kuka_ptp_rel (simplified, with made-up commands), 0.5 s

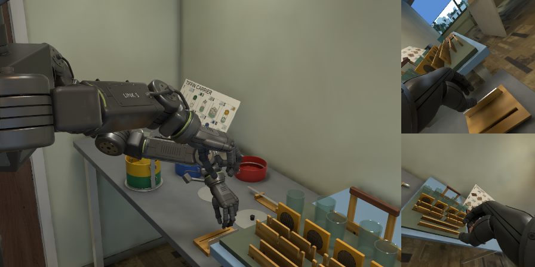R joints 120 49 -120 121 54 -53 76, 545 -143 420, 20 4 -98, 96 21 21, 19, tips 13 24 105, 20 55 106, 6 55 106, -8 33 56, -18 33 50. L joints 28 22 -23 66 63 -58 -55, 571 175 86, 4 -8 -100, -57 81 -9, 14, tips 13 -26 104, 19 -53 106, 5 -53 105, -9 -34 56, -18 -33 50. Torso joints 884. Base. Camera 503 -918 820, 0 93 -38, 100 1 2

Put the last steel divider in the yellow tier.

R: PTP_REL {A1 -0.05, A2 -0.02, A3 -0.02, A4 -0.13, A5 0.02, A6 0.10, A7 -0.08}
R: GRIP(18.2)
L: PTP_REL {A1 0.70, A2 -0.75, A3 -0.35, A4 -2.22, A5 -0.07, A6 0.75, A7 -1.28}
